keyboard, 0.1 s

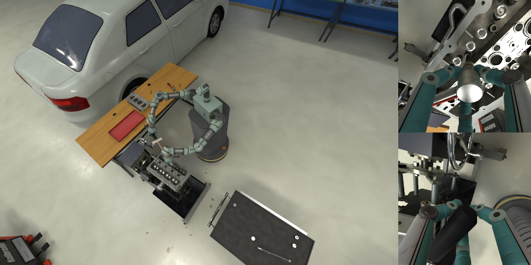R -647 1583 888, -17 97 -18, 76 25 60, 4, tips 0 -14 148, 3 11 145, -4 -3 143. L -420 1552 553, -9 99 -11, 58 -4 -81, 15, tips 0 24 146, 11 -4 146, -9 -3 145. Base. Camera 2515, -7 87 49, 100 9 0

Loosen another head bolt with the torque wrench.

R> a5 r1 s4 q1 z12 index 2 -2 1 middle -1 0 1 L> q1 z12
